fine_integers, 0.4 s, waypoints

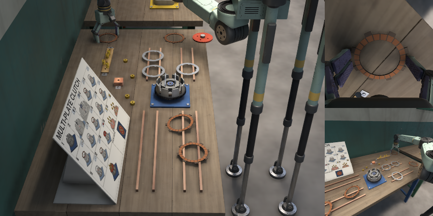R 801 -271 6, 0 0 -100, -81 -59 0, 106. Base. Camera 490 1706 1052, 2 -80 -60, -100 -1 -1
80061,-27074,645,28022,-14196,15,10558,0,0,0

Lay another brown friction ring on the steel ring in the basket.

80172,-27061,234,28037,-14181,2,9722,-17,22,1
